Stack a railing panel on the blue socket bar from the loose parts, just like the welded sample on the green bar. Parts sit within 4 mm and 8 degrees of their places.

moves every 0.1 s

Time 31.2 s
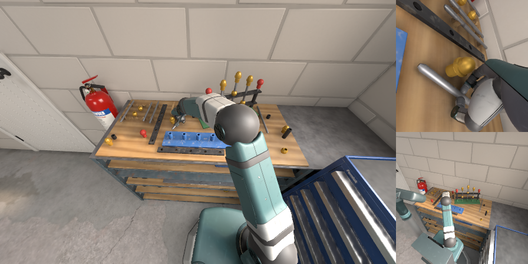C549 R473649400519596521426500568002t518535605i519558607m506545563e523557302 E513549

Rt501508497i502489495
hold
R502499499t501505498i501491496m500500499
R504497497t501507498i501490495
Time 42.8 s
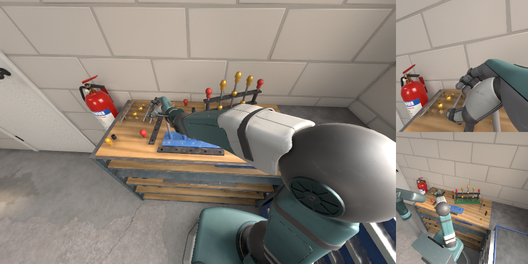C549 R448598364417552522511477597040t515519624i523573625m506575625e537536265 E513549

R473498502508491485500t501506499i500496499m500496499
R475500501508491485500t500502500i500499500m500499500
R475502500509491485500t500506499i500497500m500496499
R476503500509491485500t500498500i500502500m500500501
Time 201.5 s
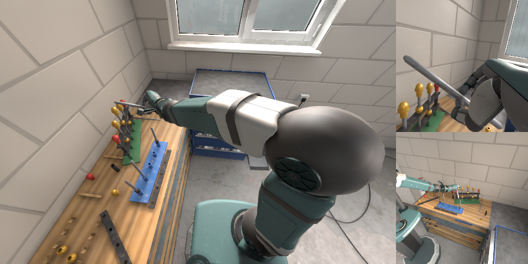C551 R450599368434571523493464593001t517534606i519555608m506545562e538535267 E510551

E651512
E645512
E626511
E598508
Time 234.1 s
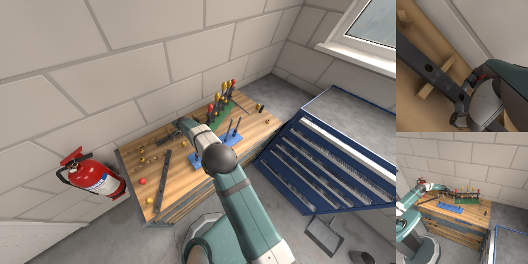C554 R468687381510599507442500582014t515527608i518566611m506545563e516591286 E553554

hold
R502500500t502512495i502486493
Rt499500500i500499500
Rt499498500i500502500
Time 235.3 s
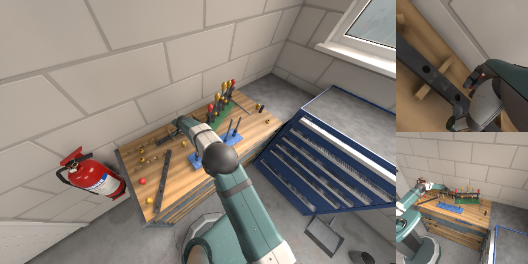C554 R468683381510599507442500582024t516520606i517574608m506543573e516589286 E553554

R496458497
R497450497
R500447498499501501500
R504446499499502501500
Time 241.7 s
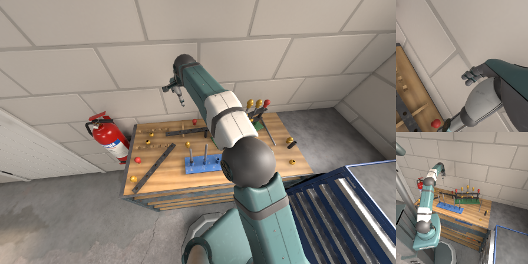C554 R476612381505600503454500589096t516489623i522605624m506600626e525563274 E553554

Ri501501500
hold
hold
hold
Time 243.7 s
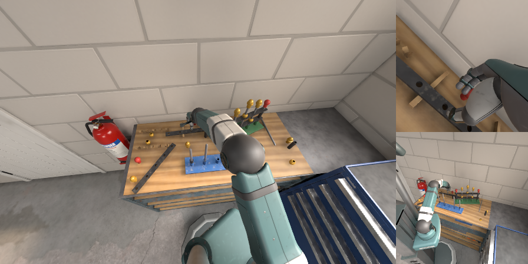C554 R488670382494600498475500597039t516520624i524574625m506574625e527575283 E553554

R501508500i500502500
hold
R500500500
hold
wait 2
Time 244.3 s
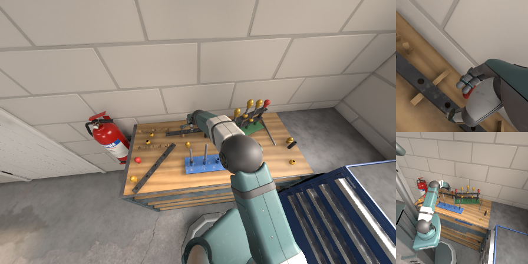C554 R488674382494600498475500597043t515518624i524576625m506576625e527576284 E553554

R500511500
R500522499t500505500i500495500m500496500
R499526500
R500521500i500495500m500495500
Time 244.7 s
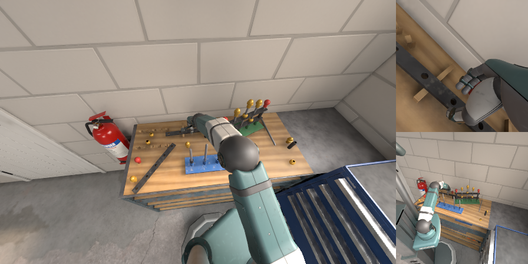C554 R488680382494600498475500597039t515520624i524574625m506574625e526580286 E553554

R500511500501499500500t500504500i500495500m500496500
Ri500495500m500496500
R500500499500500500500t500503500i500495500m500496500
Rt500498500i500495500m500496500
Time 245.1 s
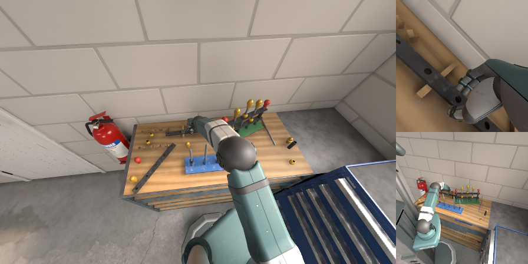C554 R488684382494600499474500597030t515524624i524568626m506569625e526582287 E553554

Ri500499500m500496500
Ri500500499m500495500
Rt500504500i500496499m500499500
Rt501513498i499492498m500496498
Rt502521495i498488497m500492496
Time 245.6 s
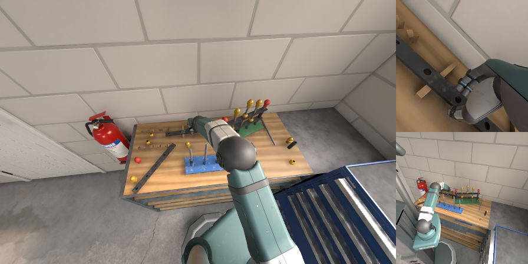C554 R488684382494600499475500597028t515523624i524567625m506565626e526581287 E553554

R500499500t502523493i498487496m499490495
Ri498486496m499489496
hold
hold
Rt501522493m500490496
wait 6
R500492500
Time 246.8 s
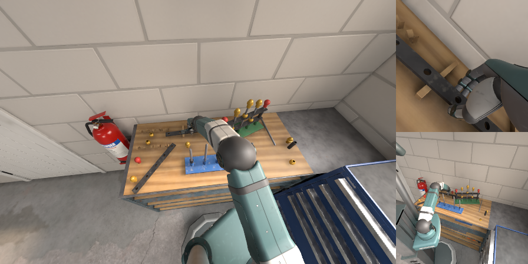C554 R488684382494600499475500597025t515525624i524565625m506564625e526582287 E553554

R500484500
R500473500
R500464498
R501459496
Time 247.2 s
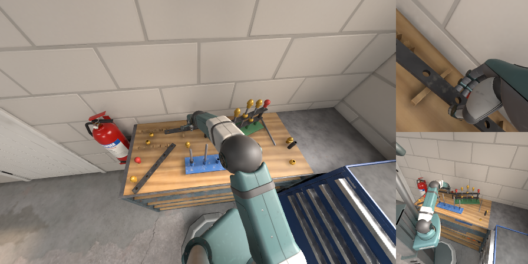C554 R488673381494600499475500597025t514525624i524565625m506564625e527576284 E553554

R502458493501499499500
R504457490501498498500
R506457487501497498500
R507457484501497498500
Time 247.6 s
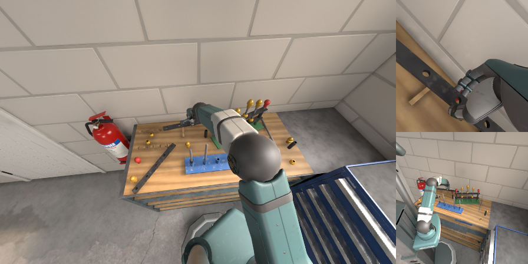C554 R490656377496600500471499596025t514525624i524565625m506564625e529565277 E553554

R507458483501497498500
R507458482501497498500
R508459481501497498500
R509460480501498498500
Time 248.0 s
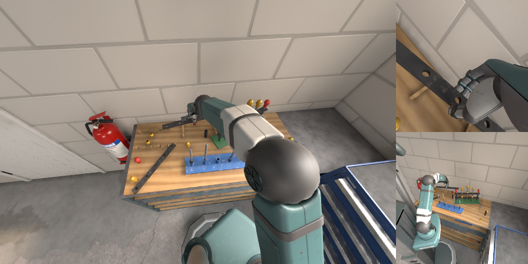C554 R493641371499600502468497595025t514525624i524565625m506564625e533553267 E553554

R511462479501498498500
R513464477t503523493m499491496
R516467474
R519473471500501499500
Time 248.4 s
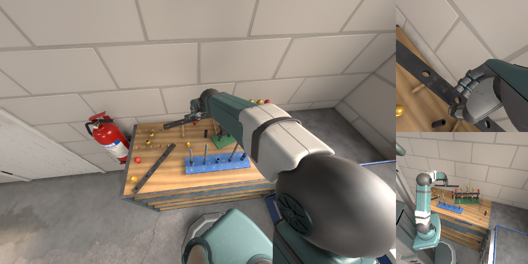C554 R499626360501600504466497594025t514525624i524565625m506564625e538544255 E553554

R523480469500502500500
R526487468500504501500
R528492467499505501500
R529495467499506501500
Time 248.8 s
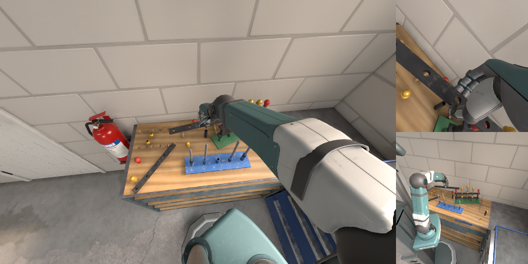C554 R508622348500600504471496596025t514525624i524565625m506564625e544537241 E553554

R530497468499507502500
R530498468499507501500
R530499469499507501500
R527500473499506501500
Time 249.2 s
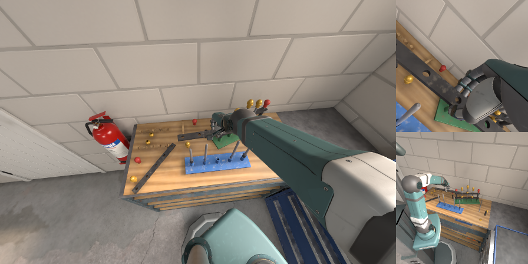C554 R520621334498600504480496598025t514525624i524565625m506564625e549533227 E553554

R524500477499506501500
R519501483499504500500
R514503488499503500500
R508506494
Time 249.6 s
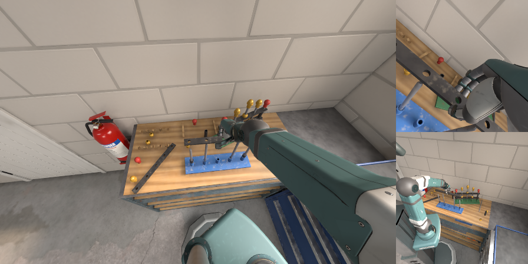C554 R528623327497600503487496599025t514525624i524565625m506564625e550532219 E553554

R503507498
R501505499
hold
hold
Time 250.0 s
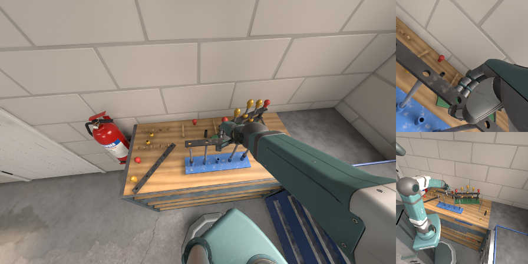C554 R529625326497600503487497599025t514525624i524565625m506564625e550532220 E553554

hold
R500502501
R500506501500499499500t504523493m500491497
R500508500
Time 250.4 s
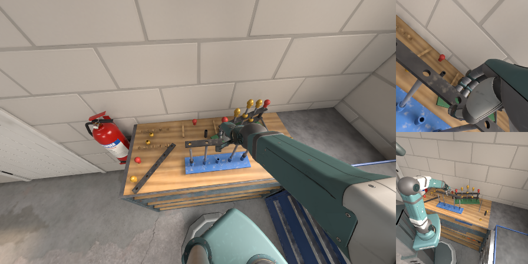C554 R529627326498600503487497599025t515525624i524565625m506564625e550532221 E553554

R500507500501499499500
R500506500
R500506499
hold
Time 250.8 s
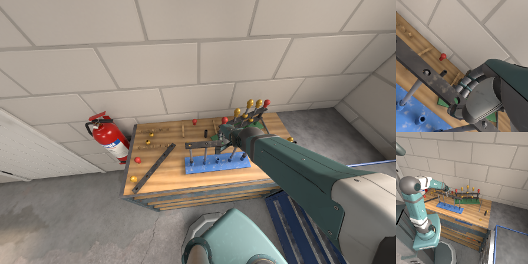C554 R529631327498600504486496599025t516525624i524565625m506564625e550532223 E553554

hold
hold
hold
R500498500
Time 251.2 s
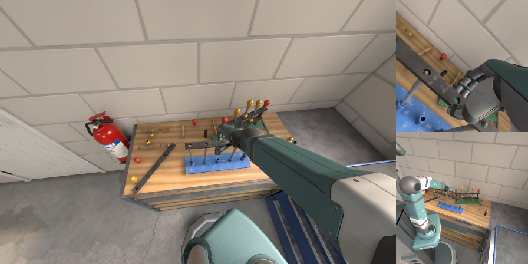C554 R529631326498600504486496599025t516525624i524565625m506565625e550532223 E553554

hold
R501500500
R501504499500501500500
R501506499
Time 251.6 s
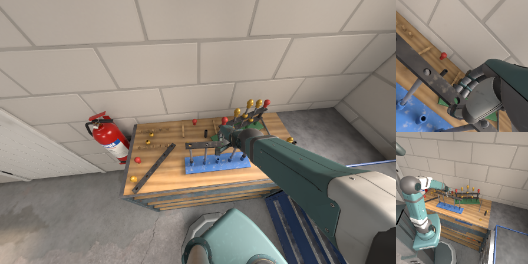C554 R529633326498600503486496599025t516525624i524565625m506565625e550532223 E553554

R500506500
R500506500
R500506499
R500506499500500500500
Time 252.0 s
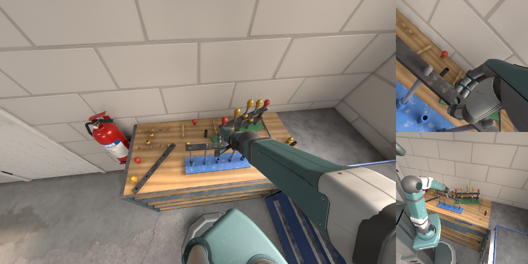C554 R529636326498600503486496599025t516525624i524565625m506565625e549533226 E553554

R500506499
R500506500
R500506500
R500504499t501523493
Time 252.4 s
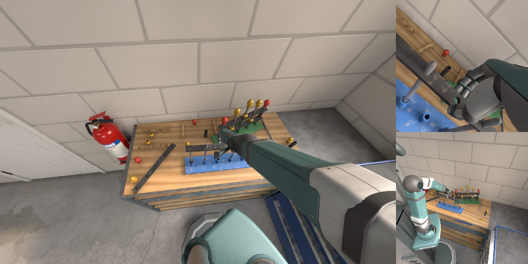C554 R529639326498600503486497599025t516525624i524565625m506565625e549533228 E553554

hold
hold
hold
R501504500500501500500
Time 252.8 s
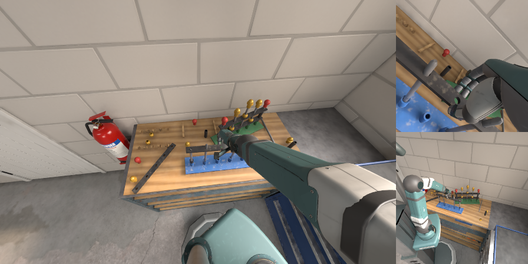C554 R529640326498600503487496599025t515525624i524565625m506565626e549533228 E553554

R501511500
R500518500
R500523500
R500525499500500500500
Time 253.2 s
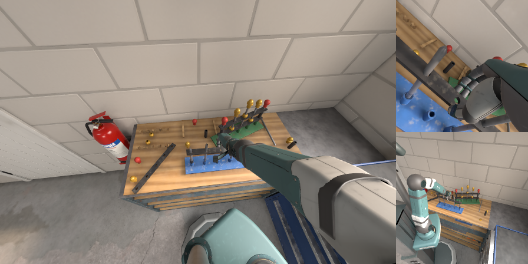C554 R529649327497600503487497599025t515525624i524565625m506565626e548534234 E553554

R500525499
R500525499
R500525499
R500523500
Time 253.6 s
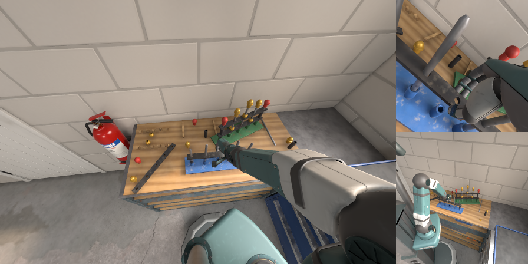C554 R529660326497600503487497599025t515525624i524565625m506565626e547537243 E553554

R500520500
R500514499
R500509499
R500504499
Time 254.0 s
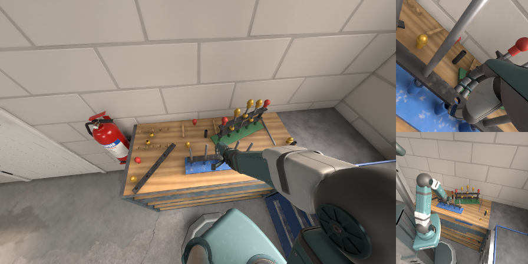C554 R529666326497600503487496599025t515525624i524565625m506565626e546540250 E553554

hold
hold
R500498500
hold
hold
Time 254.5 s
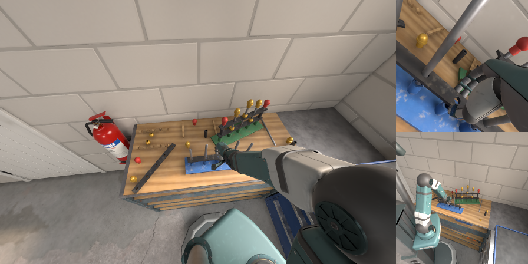C554 R529667326497600503487497599025t515525624i524565625m506565626e545540250 E553554

R500500499t502520495i499489497m500492497
Rt501508498i499495499m500497499
Rt500499500i500501500m500501500
Rt500497500i500503500m500503500
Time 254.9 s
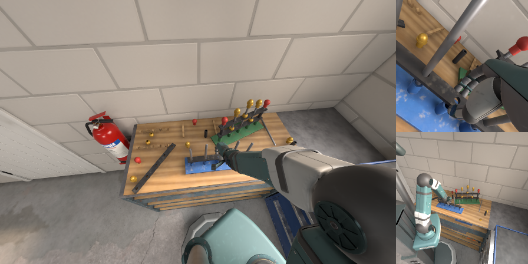C554 R529667326497600503487496599026t515525624i524565626m506565626e545540251 E553554

Rt500495500i500504500m500504500
Rt500491500i500510500m500511500
Rt500494500m500509500
Rt500497500
